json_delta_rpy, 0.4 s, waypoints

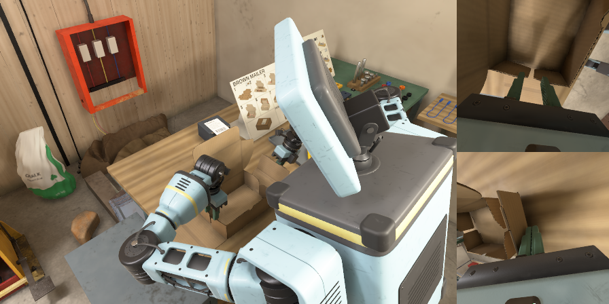R 426 -221 916, 18 40 -90, -2 -91 -41, 0. L 438 100 929, 3 0 -100, -100 3 -3, 34. Base. Camera -104 518 1760, 57 -52 -64, -69 -73 -1

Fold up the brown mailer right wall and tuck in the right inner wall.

{"right": {"position": {"x": -1.0, "y": 35.3, "z": 20.0}, "rotation": {"roll": 0.1, "pitch": 0.1, "yaw": 0.3}, "grip": 0.36}, "left": {"position": {"x": -1.5, "y": -0.8, "z": -11.7}, "rotation": {"roll": -0.1, "pitch": 0.5, "yaw": 0.0}, "grip": 0.33}, "base": {"forward": 0.1, "left": 0.1, "turn_left": 0.0}}
